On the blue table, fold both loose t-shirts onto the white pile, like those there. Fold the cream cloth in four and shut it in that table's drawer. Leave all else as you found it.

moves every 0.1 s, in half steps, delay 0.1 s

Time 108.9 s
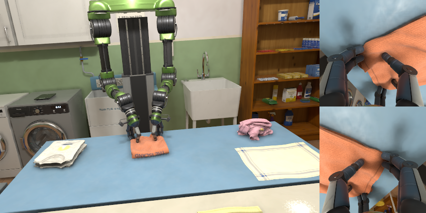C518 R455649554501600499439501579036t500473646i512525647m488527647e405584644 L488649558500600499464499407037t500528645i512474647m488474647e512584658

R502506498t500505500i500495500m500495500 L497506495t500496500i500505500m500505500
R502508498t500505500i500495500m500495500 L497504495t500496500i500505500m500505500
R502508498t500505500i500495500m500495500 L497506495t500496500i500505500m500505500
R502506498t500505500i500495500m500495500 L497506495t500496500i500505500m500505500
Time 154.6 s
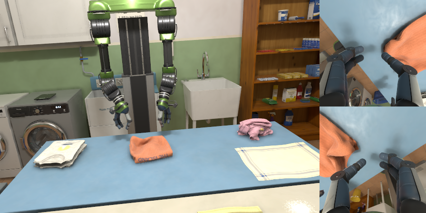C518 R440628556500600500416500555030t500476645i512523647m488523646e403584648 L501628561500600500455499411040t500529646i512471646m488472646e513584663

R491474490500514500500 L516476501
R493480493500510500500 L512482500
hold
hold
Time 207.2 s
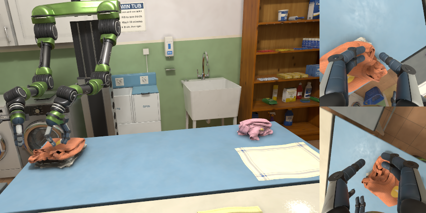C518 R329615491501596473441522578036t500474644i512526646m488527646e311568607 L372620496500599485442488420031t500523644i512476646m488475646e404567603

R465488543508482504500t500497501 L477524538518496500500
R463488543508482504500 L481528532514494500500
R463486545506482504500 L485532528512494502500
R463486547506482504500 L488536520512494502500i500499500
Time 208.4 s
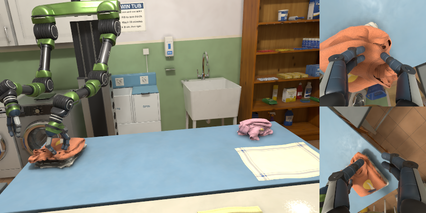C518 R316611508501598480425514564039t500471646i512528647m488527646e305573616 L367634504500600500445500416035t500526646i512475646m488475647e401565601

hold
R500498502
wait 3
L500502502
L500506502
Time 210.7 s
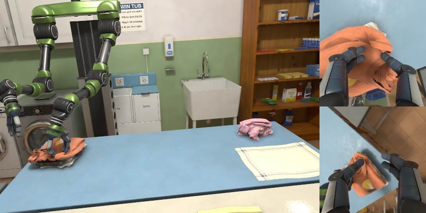C518 R316610508501598480424514564039t500471646i512528647m488527646e305573616 L367638504500600500446500416035t500527646i512475647m488475647e401564600

L514500502
L518500502i500498501
L520500500
L520500500
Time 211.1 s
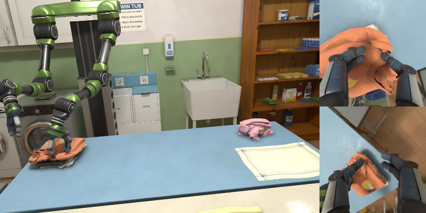C518 R316611508501598480424514564039t500471646i512528647m488527646e305573616 L369638504500600500446500416035t500527646i512475647m488475647e402565601

L522500500t500500499
L522500500
L522500500
L522500500t500499500
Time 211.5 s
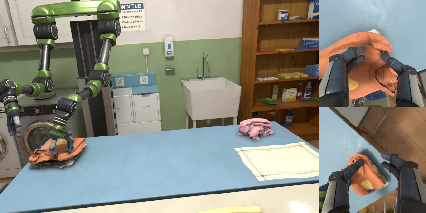C518 R316610508501598480424514564039t500471646i512528647m488527646e305573616 L372638503500600500446500416036t500527645i512474647m488475646e403565601

L518500500
L516500502i500499500
L512500502
L510500502i500499499
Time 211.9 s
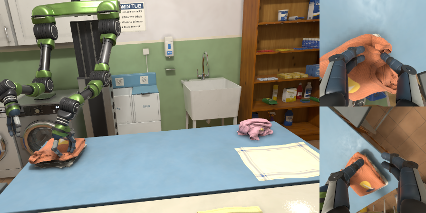C518 R316610508501598480424514564039t500471646i512528647m488527646e305573616 L375638503500600500446500416035t500527645i512474647m488475646e404566601

Lt500500501
Lm500499501
Li500501500
hold
Lm500498500
hold
L502496502
L504486502t500499500
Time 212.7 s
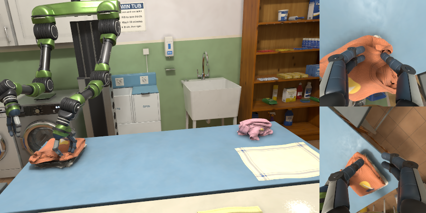C518 R316610508501598480424514564039t500471646i512528647m488527646e305573616 L375638503500600500446500416035t500527646i512474646m488475646e404566601

L506474502
L510456502
L514442502500502500500
L520434502498508500500t500501500m500501500
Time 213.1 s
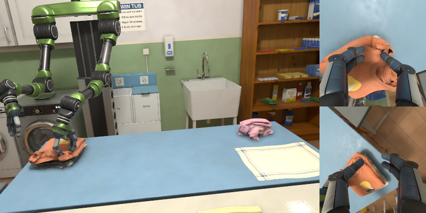C518 R316611508501598480424514564039t500471646i512528647m488527646e305573616 L376634503500600500446500416035t500526646i512474646m488474647e405567602

L526434505496514500500
L534438511494520498500
L540444517492524498500
L546450523492526498500
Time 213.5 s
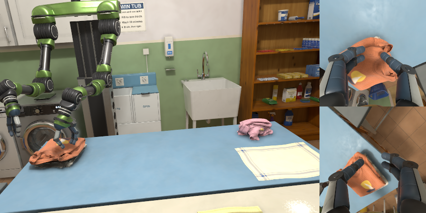C518 R316611508501598480424514564039t500471646i512528647m488527646e305573616 L380624504500600497440498420035t500527646i512474646m488474647e408569605

L551456529492524498500
L553460533492524498500
L555466535492522498500
L557470537492522496500
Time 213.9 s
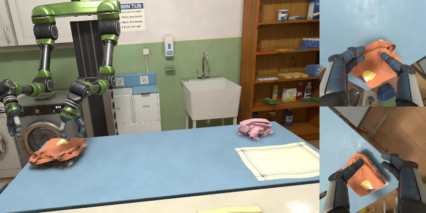C518 R316610508501598480424514564039t500471646i512528647m488527646e305573616 L388617508501600492429495429035t500527646i512474646m488475647e412573611

L557476539494520496500
L557480541494518498500
L557484539494518498500
L551490537496514498500
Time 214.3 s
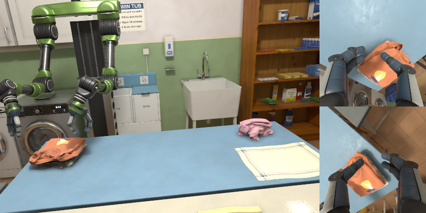C518 R316610508501598480424514564039t500471646i512528647m488527646e305573616 L397613513501599488422493438035t500527646i512474646m488475647e416576617

L543492531496512498500
L533496523498510500500
L524496517
L514498512500504500500
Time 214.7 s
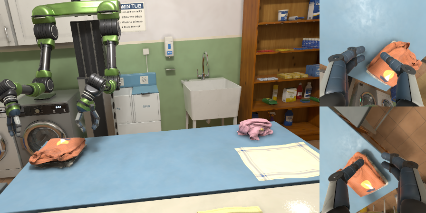C518 R316610508501598480424514564039t500471646i512528647m488527646e305573616 L404612518501599486418492444035t500527646i512474646m488475647e418577620

hold
hold
hold
hold
B500501500
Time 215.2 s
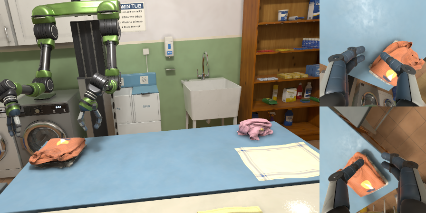C518 R316610508501598480424514564039t500471646i512528647m488527646e305573616 L406612519501599486417492445035t500527646i512474646m488475647e418577621

B500505500
B500509501
B500514501
B499519501
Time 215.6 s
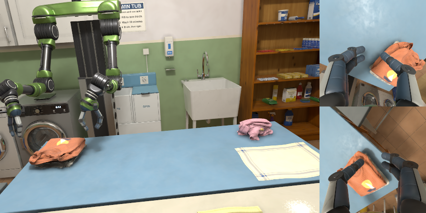C518 R319611507502598480424514564039t500471646i512528647m488527646e309573615 L409612519501599486417493444035t500527646i512474646m488475647e422577621

B499524501
B499528502
B499532502
B499536502
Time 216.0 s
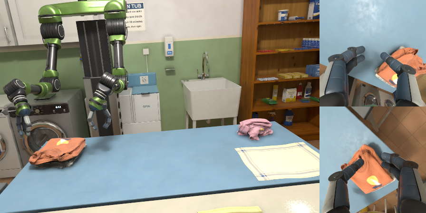C518 R332610507501598480424514563039t500471646i512528647m488527646e321573615 L422612519501599486417493444035t500527646i512474646m488475647e434577621

B499540502
B499545503
B499548503
B499551503
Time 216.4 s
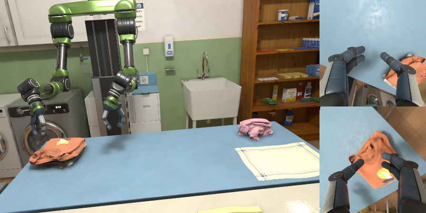C518 R352611507502598480423514563039t500471646i512528647m488527646e340573614 L442612519501599486418493443035t500527646i512474646m488475647e453577621

B498555504
B498558504
B498560504
B499562504
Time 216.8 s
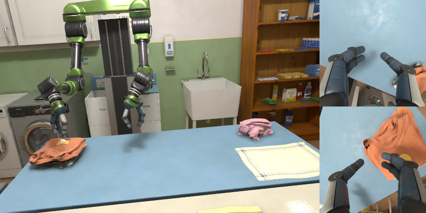C518 R379610506502598480423514562039t500471646i512528647m488527646e366573614 L469612520501599486419493442035t500527646i512474646m488475647e479577622

B498565504
B498567504
B498569504
B498570504
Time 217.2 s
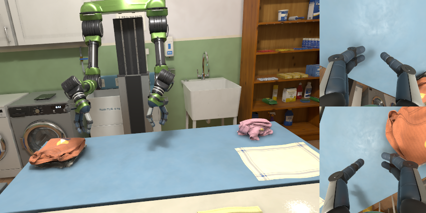C518 R414610506502598480422514561039t500471646i512528647m488527646e396573614 L503612521501599486419493441035t500527646i512474646m488475647e508577623

B498571504
B498571505
B498572505
B498572504
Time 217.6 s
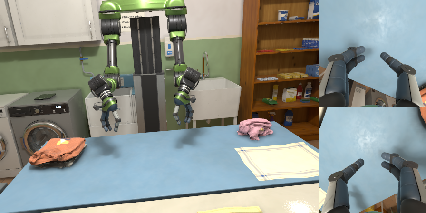C518 R444610507502598480421514560039t500471646i512528647m488527646e428573614 L533612522501599486420492440035t500527646i512474646m488475647e540577625

B498571504
B498571504
B498570505
B498569504
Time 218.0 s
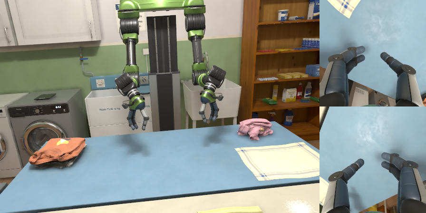C518 R477610507502598480420514559039t500471646i512528647m488527646e459573614 L566612524501599486421492439035t500527646i512474646m488475647e572577627

B498567504
B498566504
B498564504
B498562504
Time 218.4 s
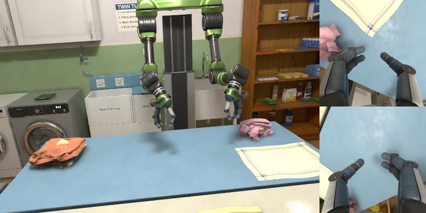C518 R508610508503598480420514558039t500471646i512528647m488527646e489573615 L596612526502599486422492438035t500527646i512474646m488475647e601577629

B499559504
B499555503
B498552503
B498549503
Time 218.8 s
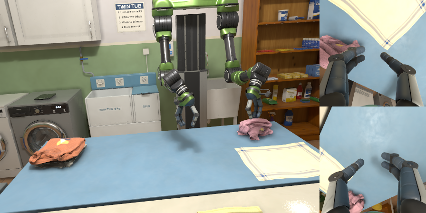C518 R534611510503598480419514557039t500471646i512528647m488527646e514573616 L623612528502599486422492438035t500527646i512474646m488475647e626577631

B499546503
B499542503
B499538503
B499534502
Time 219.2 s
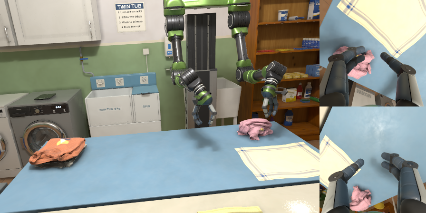C518 R554610511503598480418514556039t500471646i512528647m488527646e533573617 L643612530502599486423492437035t500527646i512474646m488475647e645577633

B499530501
B499525501
B500521502
B500516501
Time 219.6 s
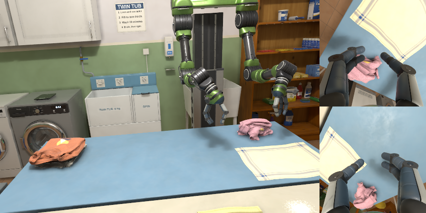C518 R566610512503598480418514556039t500471646i512528647m488527646e545573618 L655612532502599486423492437035t500527646i512474646m488475647e656577634

B500511500
B500506500
hold
hold
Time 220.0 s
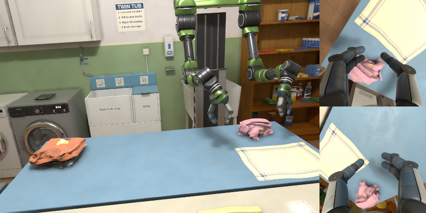C518 R570610512503598480418514556039t500471646i512528647m488527646e548573618 L658612532502599486423492436035t500527646i512474646m488475647e660577635

hold
hold
hold
R507498515500496498500t500498500i500501500m500502500
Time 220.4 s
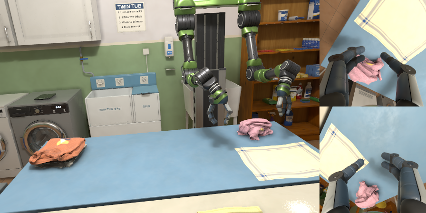C518 R569610512503598480418514556039t500471646i512528647m488527646e548573618 L657612532502599486423493436035t500527646i512474646m488475647e660577635

R514498527500492498500t500497500i500503500m500503500
R524500548500488494500
R533500563501484492500i500502500
R538502573501480490500
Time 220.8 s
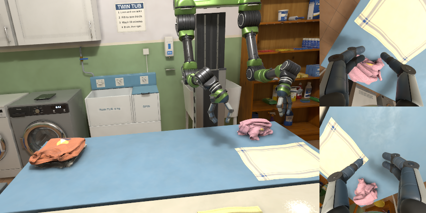C518 R572611517507598481416516551044t500468646i512530647m488530646e548575622 L657612532502599486423493436035t500527646i512474646m488475647e660577635

R540504575499478490500
R542506576501478490500
R544506574501478490500
R546508574501478490500
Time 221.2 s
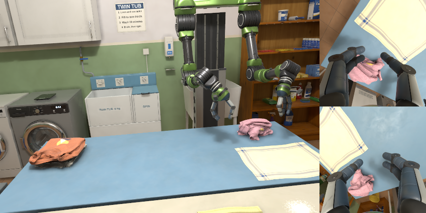C518 R579611529514597482411520541045t500468646i512530647m488530646e548579631 L657612532502599486423492436035t500527646i512474646m488475647e660577635

R546508574501478490500
R546510572501478490500
R548510572501478490500
R551512570501476490500
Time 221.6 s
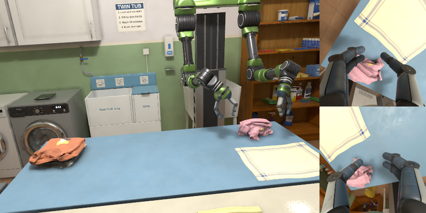C518 R587613541521596484408525530045t500468646i512530647m488530646e548581639 L657612532502599486423492436035t500527646i512474646m488475647e660577635

R551512570503476490500
R551514568505476492500
R551518568507476493500
R551522564507476493500
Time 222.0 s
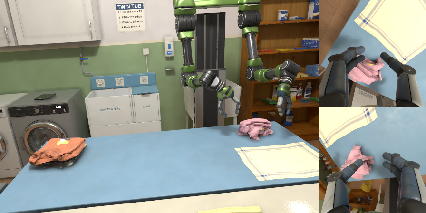C518 R595615551527596489406529518045t500468646i512530647m488530646e548582645 L657612532502599486423492436035t500527646i512474646m488475647e660577635

R553526562507474493500
R553530560507474493500
R552530558506474494500
R546530552506478494500
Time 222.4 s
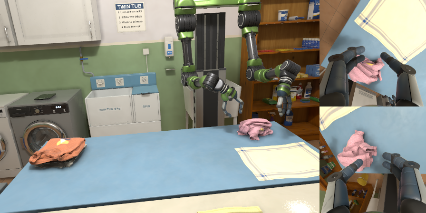C518 R604620561532595496405532506045t500468646i512530647m488530646e549583648 L657612532502599486423492436035t500527646i512474646m488475647e660577635

R539526543506482496500
R530520532504486496500
R522514526502490496500
R513508517502494498500
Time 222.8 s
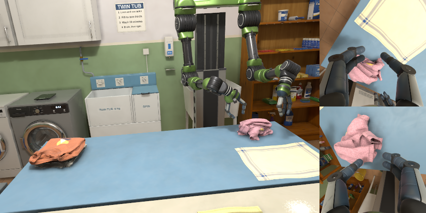C518 R610624567533594502406533498045t500468646i512530647m488530646e549583648 L657612532502599486423492436035t500527646i512474646m488475647e660577635

hold
hold
hold
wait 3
R500500500
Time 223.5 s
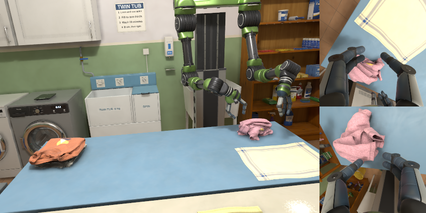C518 R611624568534594503406534497045t500468646i512530647m488530646e549583649 L657612532502599486423492436035t500527646i512474646m488475647e660577635

hold
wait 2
R498504502498498496500t500504500i500496500m500496500
R496510502497496492500t500504499i500497499m500497499
R496518502497492488500t500513497i500490498m500491498
